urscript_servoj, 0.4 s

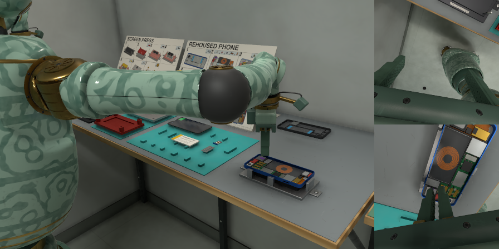R joints 115 83 -110 97 122 -101 112, 438 -510 63, 0 -1 -100, -92 -40 0, 8. L joints 103 83 -65 127 164 -144 104, 354 374 212, 0 0 -100, 0 -100 0, 110. Torso joints 261. Base. Camera -289 -800 463, 74 55 -38, 57 -82 -7
servoj([2.0075, 1.4528, -1.9204, 1.7009, 2.1210, -1.7620, 1.9491]) # right
rq_move(236) # right
servoj([1.7949, 1.4523, -1.1424, 2.2130, 2.8564, -2.5103, 1.8091]) # left
rq_move(0) # left
set_torso([0.261])
set_base([0.000, 0.000, 0.0000])

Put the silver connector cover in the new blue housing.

servoj([2.0095, 1.3145, -1.9381, 1.8839, 2.1140, -1.7154, 1.7274]) # right
rq_move(219) # right
servoj([1.7962, 1.4534, -1.1416, 2.2139, 2.8586, -2.5111, 1.8098]) # left
set_base([0.000, 0.000, -0.0001])
